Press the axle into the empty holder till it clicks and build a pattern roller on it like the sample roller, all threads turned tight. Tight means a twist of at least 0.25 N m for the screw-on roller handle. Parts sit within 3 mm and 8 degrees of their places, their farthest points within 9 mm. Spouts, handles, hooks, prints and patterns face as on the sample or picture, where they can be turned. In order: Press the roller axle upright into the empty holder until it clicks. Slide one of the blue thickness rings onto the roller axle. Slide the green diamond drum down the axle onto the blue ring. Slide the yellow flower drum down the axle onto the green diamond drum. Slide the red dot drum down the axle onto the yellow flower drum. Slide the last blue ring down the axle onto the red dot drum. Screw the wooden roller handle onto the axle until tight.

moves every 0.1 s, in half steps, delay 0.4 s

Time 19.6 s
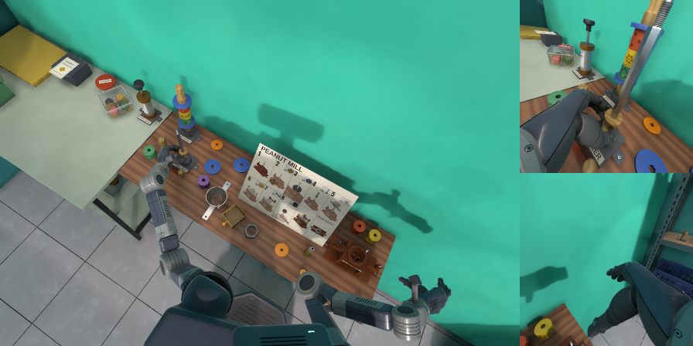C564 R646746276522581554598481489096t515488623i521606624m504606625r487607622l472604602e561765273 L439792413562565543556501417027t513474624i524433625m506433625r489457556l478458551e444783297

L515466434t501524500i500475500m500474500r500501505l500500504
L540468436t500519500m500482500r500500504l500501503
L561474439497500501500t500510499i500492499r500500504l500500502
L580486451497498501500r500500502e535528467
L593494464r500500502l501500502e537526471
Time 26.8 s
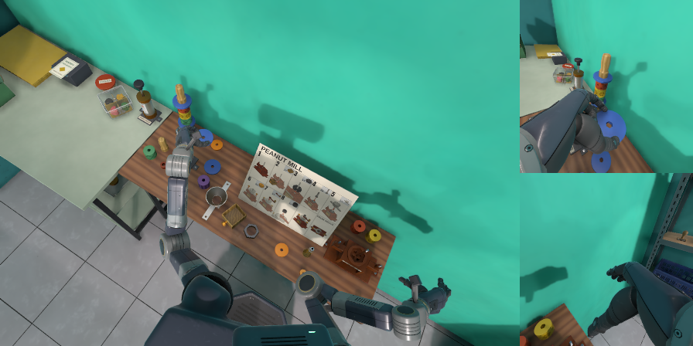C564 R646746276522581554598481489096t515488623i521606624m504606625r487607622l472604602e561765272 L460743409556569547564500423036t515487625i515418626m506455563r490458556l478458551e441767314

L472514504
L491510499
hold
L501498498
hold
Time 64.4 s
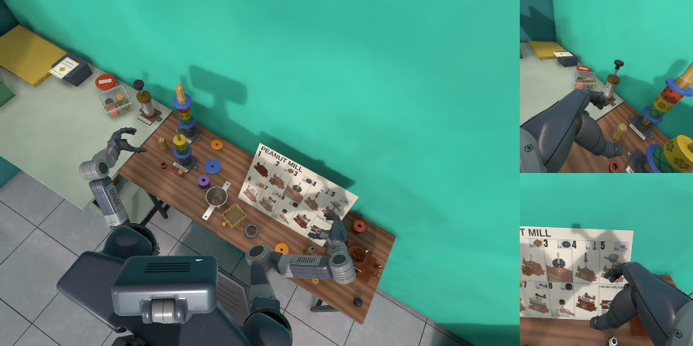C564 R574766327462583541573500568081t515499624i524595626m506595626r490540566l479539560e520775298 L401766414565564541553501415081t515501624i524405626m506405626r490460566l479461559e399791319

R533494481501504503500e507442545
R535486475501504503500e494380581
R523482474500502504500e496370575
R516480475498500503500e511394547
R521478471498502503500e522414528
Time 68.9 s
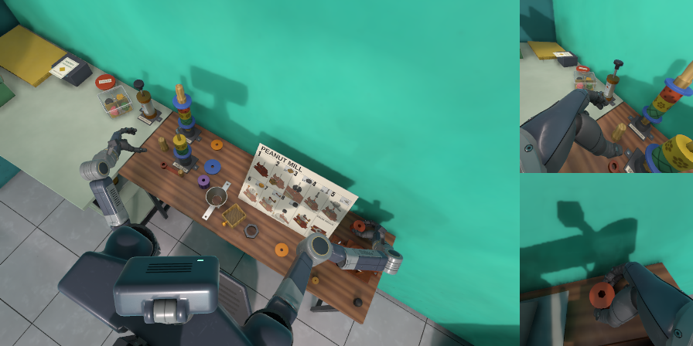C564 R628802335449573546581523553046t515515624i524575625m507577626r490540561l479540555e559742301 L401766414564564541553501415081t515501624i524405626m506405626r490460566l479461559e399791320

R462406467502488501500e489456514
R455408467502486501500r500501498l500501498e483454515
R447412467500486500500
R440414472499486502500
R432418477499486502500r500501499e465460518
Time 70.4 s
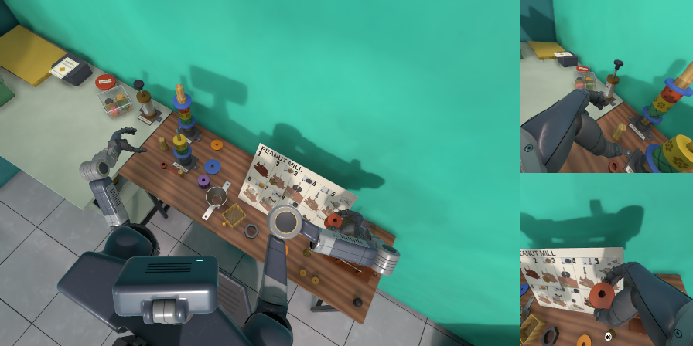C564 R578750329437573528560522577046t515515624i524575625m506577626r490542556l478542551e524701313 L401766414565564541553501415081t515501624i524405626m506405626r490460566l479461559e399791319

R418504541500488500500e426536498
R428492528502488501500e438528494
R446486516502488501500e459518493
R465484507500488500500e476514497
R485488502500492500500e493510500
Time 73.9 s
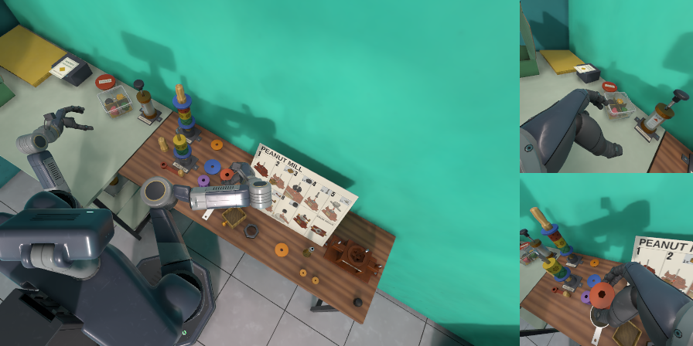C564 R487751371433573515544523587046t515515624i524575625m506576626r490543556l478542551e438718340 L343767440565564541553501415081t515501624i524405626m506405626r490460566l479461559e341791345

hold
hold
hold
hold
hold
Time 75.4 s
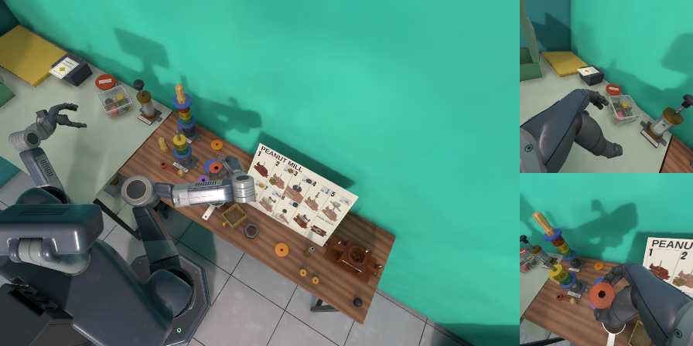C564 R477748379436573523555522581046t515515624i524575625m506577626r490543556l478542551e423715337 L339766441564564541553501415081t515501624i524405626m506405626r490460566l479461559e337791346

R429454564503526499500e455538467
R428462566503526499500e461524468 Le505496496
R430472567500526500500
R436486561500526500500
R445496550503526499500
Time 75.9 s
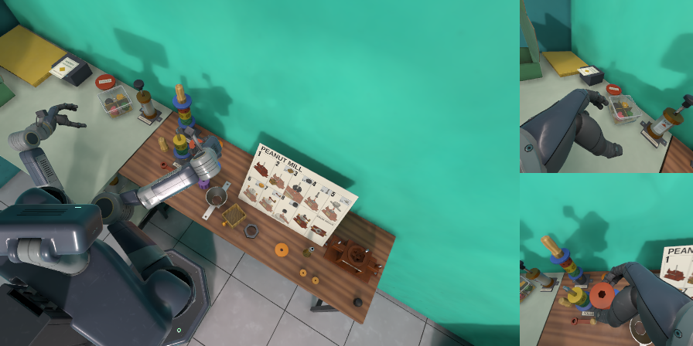C564 R459737397445574538573521565046t515515624i524575625m506577626r490543556l478542551e405722326 L339766441564564541553501415081t515501624i524405626m506405626r490460566l479461559e337791346

R461510532503526499500
R480516513501524498500
R493512503502516501500
R501504498502506501500
hold
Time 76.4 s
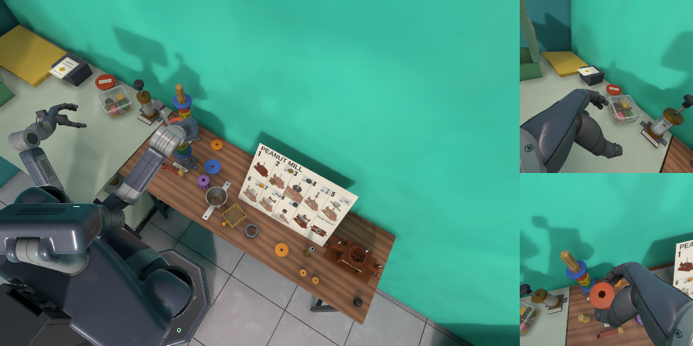C564 R443734413457575550587519546046t515515624i524575625m506577626r490543556l478542551e399728320 L339766441564564541553501415081t515501624i524405626m506405626r490460566l479461559e338791346

hold
hold
hold
hold
hold
R500498496
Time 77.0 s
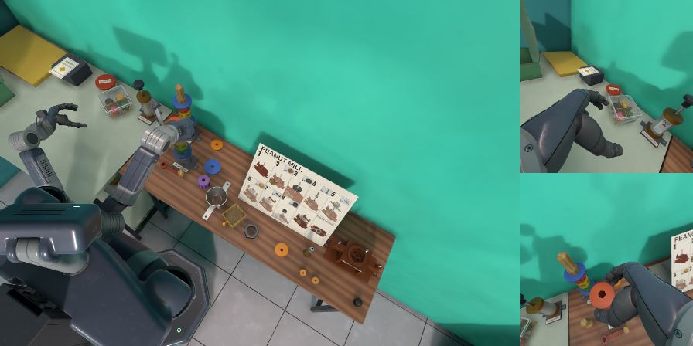C564 R442736414460574554590519540046t515515624i524575625m506577626r490543556l478542551e398730319 L339766441564564541553501415081t515501624i524405626m506405626r490460566l479461559e338791346

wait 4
R502500497497498501500
R502504497
R502506497499498502500
R500508496
R500510496e498500499
R499510497e498500499
R501508498
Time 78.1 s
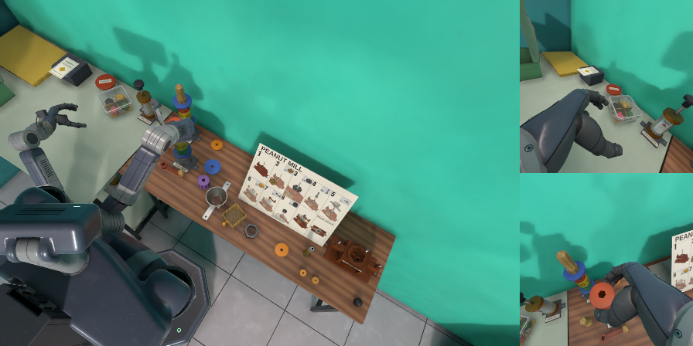C564 R442737414459575552589520541046t515515624i524575625m506577626r490543556l478542551e398730319 L339766441564564541553501415081t515501624i524405626m506405626r490460566l479461559e338791346

R502510497
R500512496
R499510497
R499510497
R500508496
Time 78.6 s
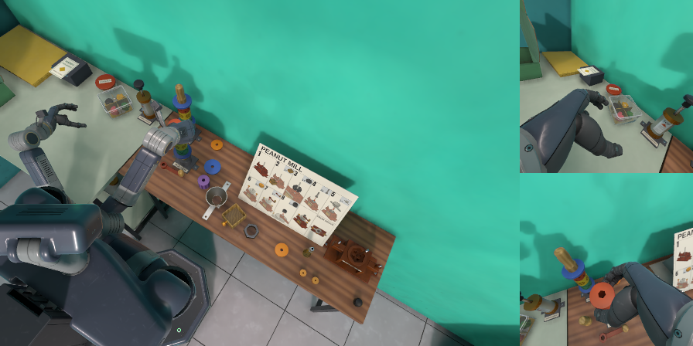C564 R443740414459575552589520541046t515515624i524575625m506577626r490543556l478542551e398731319 L339766441565564541553501415081t515501624i524405626m506405626r490460566l479461559e337791346

R500504496
hold
hold
R501514498
R501530498
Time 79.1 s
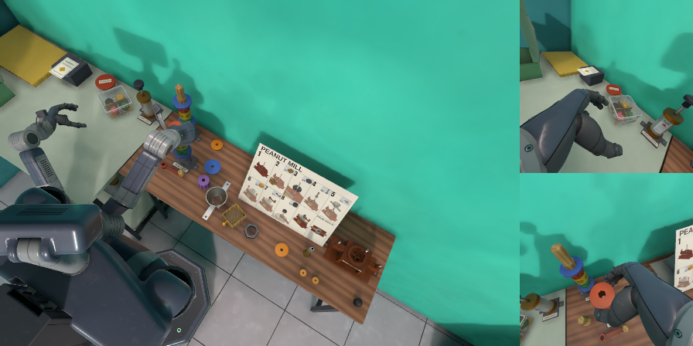C564 R442743414459575552589520541046t515515624i524575625m506577626r490543556l478542551e398733318 L339766441564564541553501415081t515501624i524405626m506405626r490460566l479461559e337791346

R502542497
R500546496
R500538496e496518491
R500522496
R500508496
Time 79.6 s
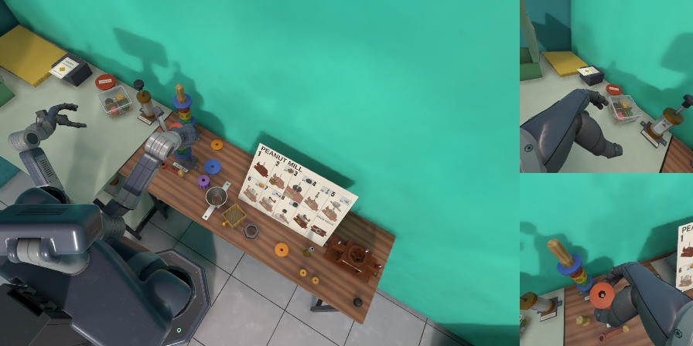C564 R442749414459575552589520541046t515515624i524575625m506577626r490543556l478542551e398737317 L339766441564564541553501415081t515501624i524405626m506405626r490460566l479461559e337791346

hold
hold
Rt501513498i499494499m500492498
R502500497502500501500t500504500i500498500m500497500
Rt500499500i500501500m500501500
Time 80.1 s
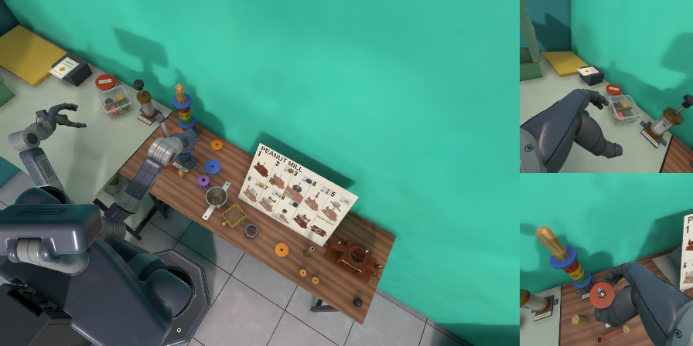C564 R442755414459575552589520541046t515515624i524575625m506577626r490543556l478542551e397740316 L339766441564564541553501415081t515501624i524405626m506405626r490460566l479461559e337791346

R499498497500500500500t500498500i500502500m500502500
R499498497t500497500i500504500m500504500
R503496495t500496500i500504500m500504500
R508490486t500490500i500513500m500512500r500499502l501498502
R514486478500498500500t500485500i500518500m500516499r500498506l501498506
R521490473502488497500t500488500r500499504l500499504
R532502471508476495500t500494500r500499503l500499503
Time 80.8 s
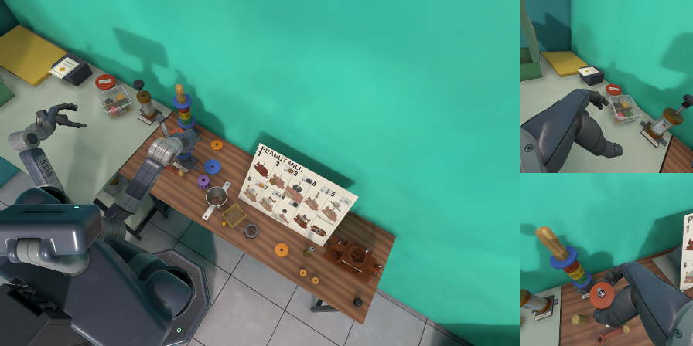C564 R442755414459575552589520541052t515512624i524578625m506580626r490543556l478542551e397740316 L339766441564564541553501415081t515501624i524405626m506405626r490460566l479461559e337791346

R547530470510472495500m500502500r500500502l500500502
R560558476510470495500
R568576486509470496500r500500502l501500502e545540533
R573582493509470496500r500500502e558540539
R574582499509470496500r500500502l501500502
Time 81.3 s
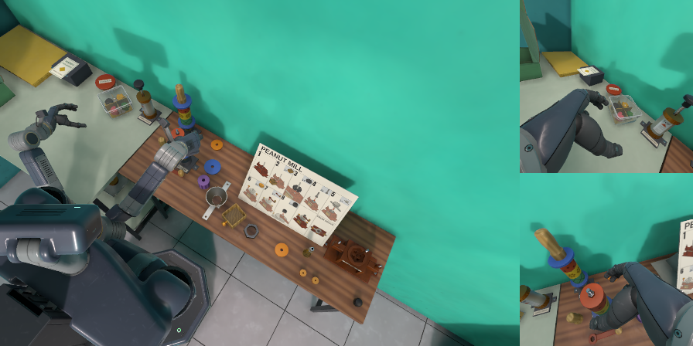C564 R448754408454574550584517552084t515497624i524596626m506596625r490541561l478539556e398742317 L339766441565564541553501415081t515501624i524405626m506405626r490460566l479461559e337791346

R573582501511472497500r500500502
R563578501510472499500
R547572504510472499500r500499501
R526558504512472500500
R511542502512474500500e545516511
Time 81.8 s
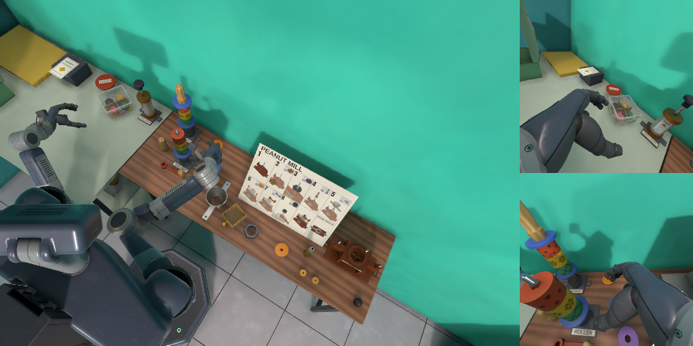C564 R466776406444572542566508574084t515497624i524596626m506597625r490541565l479539559e416754327 L339766441564564541553501415081t515501624i524405626m506405626r490460566l479461559e337791346

R503522499507484500500
hold
hold
hold
hold
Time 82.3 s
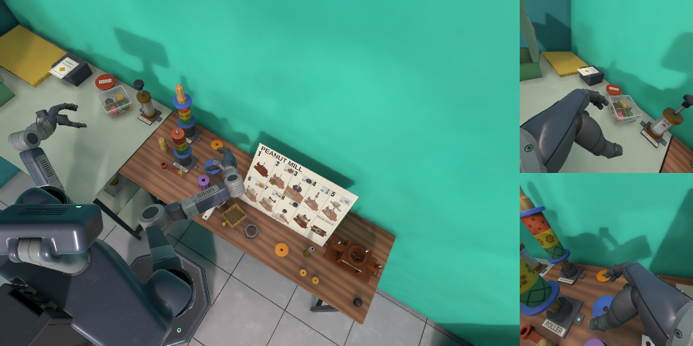C564 R475792407435568533545500589084t515497624i524596626m506597625r490540566l479539559e430760331 L339766441564564541553501415081t515501624i524405626m506405626r490460566l479461559e337791346

hold
R500498500
hold
hold
R501500498
hold
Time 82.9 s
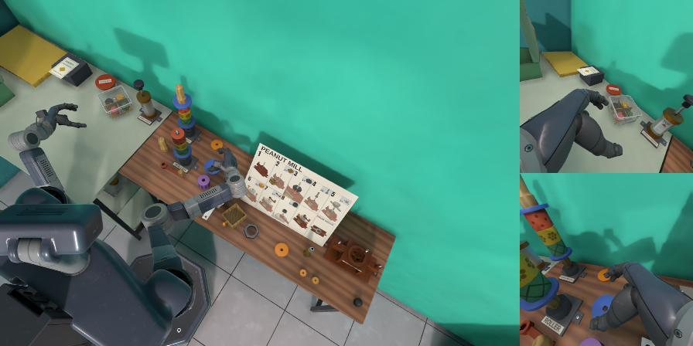C564 R475792407435568533545500589084t515497624i524596626m506597625r490540566l479539559e430760331 L339766441564564541553501415081t515501624i524405626m506405626r490460566l479461559e337791346

hold
Rt500499500i499501500m500494499
R499498497t500496500i496505500m499473492
Rt500493499i493507499m499453471
Rt500492498i493507498m500457455
hold
Rt500497499
Rm500498493
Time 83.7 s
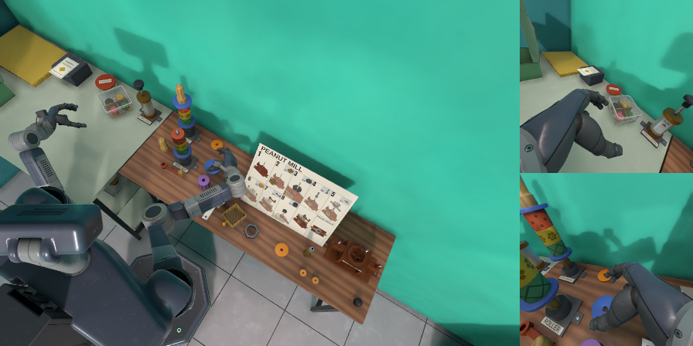C564 R475792407435568533545500589080t515494624i521601626m505578621r490540566l479539559e430760331 L339766441564564541553501415081t515501624i524405626m506405626r490460566l479461559e337791346

Rm500500495
hold
hold
hold
hold
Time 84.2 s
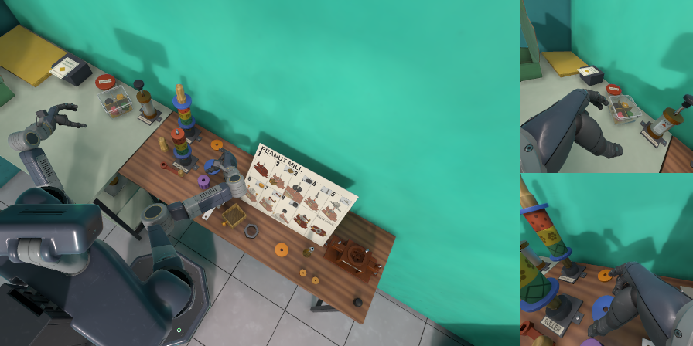C564 R475792407435568533545500589072t515488623i516606624m506543577r490540566l479539559e430760331 L339766441564564541553501415081t515501624i524405626m506405626r490460566l479461559e337791346

R501510498t500507502i499492502
R501522498t500512503i499489503m500500499l500500499
R502534497t500508501i499493501m500499500l500499500
R502538497t500506501i500495501l501500500
R499532497t500510501i500490501m500500497r500501498l500500498
R499524497t500502500i500499500m501500500r500501500l500501500
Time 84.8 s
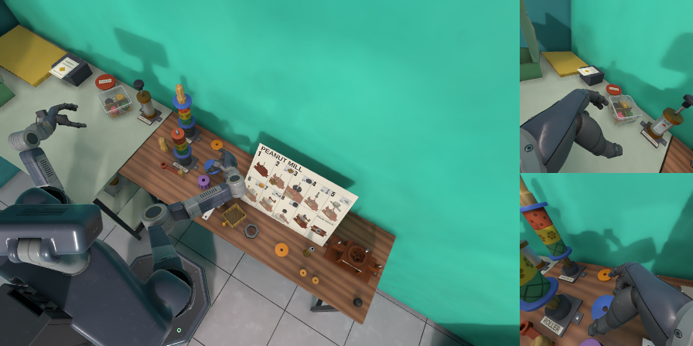C564 R475794407435568533545500589063t515494624i515599625m506544574r490540566l479539559e431761330 L339766441564564541553501415081t515501624i524405626m506405626r490460566l479461559e337791346

R499512497t500506501i500494501m500500499r500500499l500500499
R499504497t500494499i500506499m500500502r500500501l500500501
hold
Rr500500501
Rt500501499i500500499
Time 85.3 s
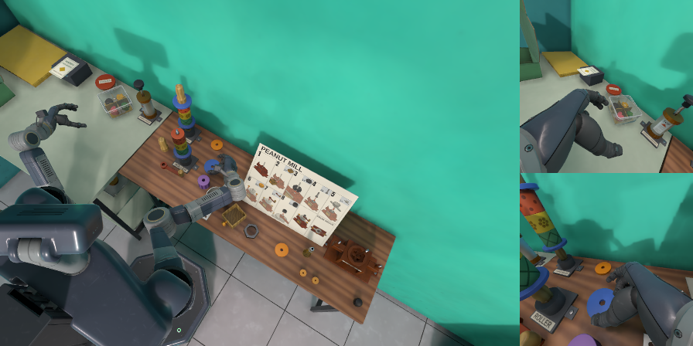C564 R475802407434568533545500589050t515503625i515592627m506543573r490541565l478539559e432765329 L339766441564564541553501415081t515501624i524405626m506405626r490460566l479461559e337791346

R498508496t500503500i500497500
R495520497501500498500t500504500i500497500
R494522499t500505500i500496500
R494516501500500500500
R497508501t500504500i500497500
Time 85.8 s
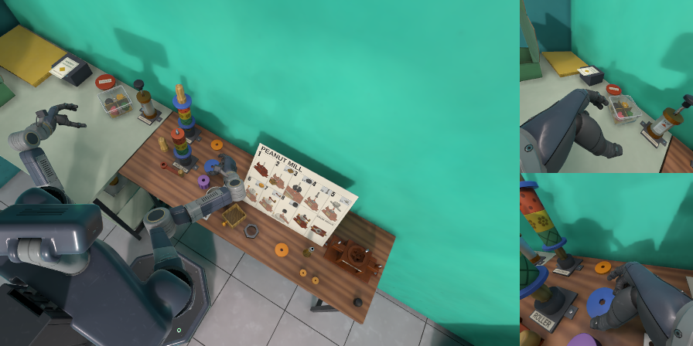C564 R474803407435568533545500589054t515500624i515594626m506544574r490540566l478539559e431765328 L339766441564564541553501415081t515501624i524405626m506405626r490460566l479461559e337791346

Rt500504500i500496500
Rt500504500
Rt500504500i500496500
Rt500504500i500496500
Ri500496500
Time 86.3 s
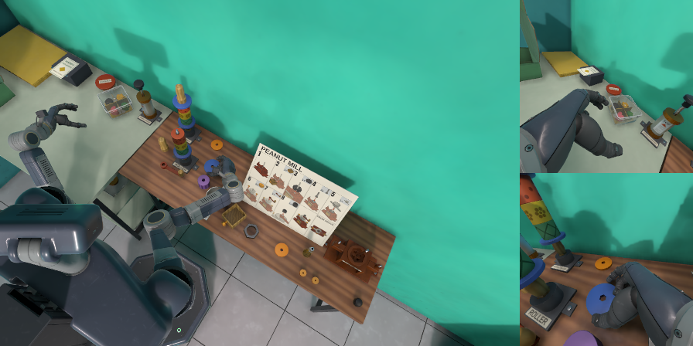C564 R473807408435568533545500589045t515506625i515589626m506544574r490540566l478539559e431767327 L339766441564564541553501415081t515501624i524405626m506405626r490460566l479461559e337791346

Rt500504500i500496500
Ri500496500
Rt500503500i500496500
Rt500499500i500501500
Rt500504500i501496500m500500499
Rt500509499i501491499m500500497r500500497l501500498
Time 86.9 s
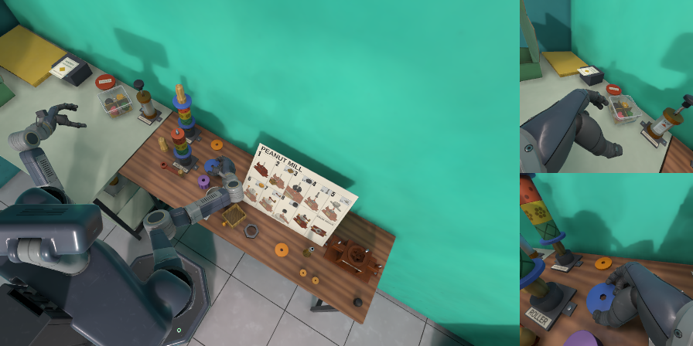C564 R473807408435569533545500589036t515512625i515582626m506544574r490540566l478539559e431767327 L339766441564564541553501415081t515501624i524405626m506405626r490460566l479461559e337791346

Rt500513498i501486498
Rm500500497r500500497l501501497
Rm500500497r500500497
Rm500500497l501500498
Rm500500497r500500497l500500498
hold
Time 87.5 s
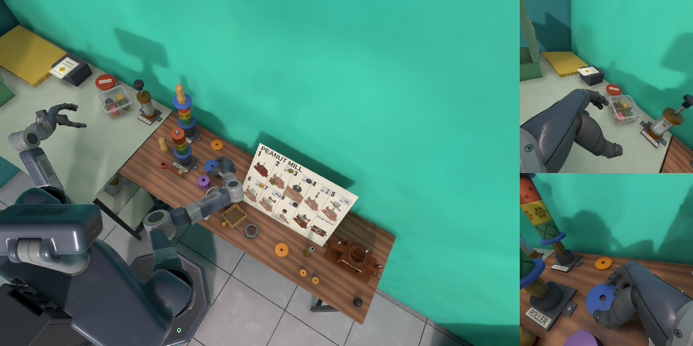C564 R473807408435569533545500589036t515511624i515581625m506544570r490540562l479540556e431767327 L339766441564564541553501415081t515501624i524405626m506405626r490460566l479461559e337791346

R501494498m500500497r500501497l500500498e501490506 L499494497
R501488498e501482506 L499488497e500488500
R501480498t501514499m500500497r500501498l500501498e501478503 L499478497e500480500
R500472496e502474501 L502472497e500472500
R500464496m500501498r500501498l500501498e502466501 L502464497e500466500
R499456497e502460501 L499456497e499460502
R501450498e501456503 L499450497e497456505
